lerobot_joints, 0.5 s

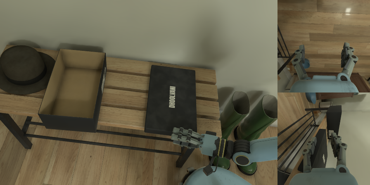R joints -32 -7 88 20 29 69, 297 -244 54, 94 -22 -25, 25 -5 97, 47. L joints 28 0 92 0 -115 0, 494 241 175, -6 0 -100, 0 100 0, 104. Torso joints 285. Camera 446 127 866, 0 -56 -83, -99 -10 7
{"right_j1.pos": -31.6, "right_j2.pos": -7.1, "right_j3.pos": 88.1, "right_j4.pos": 20.2, "right_j5.pos": 29.1, "right_j6.pos": 68.6, "right_grip.pos": 45, "left_j1.pos": 28.0, "left_j2.pos": 0.0, "left_j3.pos": 91.6, "left_j4.pos": 0.0, "left_j5.pos": -115.2, "left_j6.pos": 0.0, "left_grip.pos": 100, "t1.pos": 285.5}

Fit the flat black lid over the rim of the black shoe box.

{"right_j1.pos": -20.7, "right_j2.pos": -4.9, "right_j3.pos": 60.4, "right_j4.pos": 14.9, "right_j5.pos": 58.1, "right_j6.pos": 78.1, "right_grip.pos": 56, "left_j1.pos": 28.0, "left_j2.pos": 0.0, "left_j3.pos": 91.6, "left_j4.pos": 0.1, "left_j5.pos": -115.2, "left_j6.pos": 0.0, "left_grip.pos": 100, "t1.pos": 285.5}
